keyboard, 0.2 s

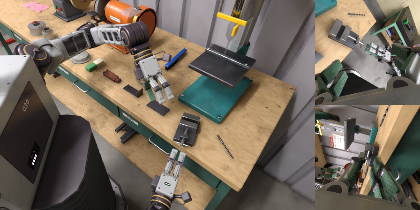R 86 664 351, 37 0 93, -5 100 2, 24. L 26 508 487, 40 74 -54, 25 -66 -71, 112. Camera 698, 2 74 67, 100 -2 0

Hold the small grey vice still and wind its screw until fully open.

R> a1 f1 i6 j15 L> d10 f5 s1 i4 q7
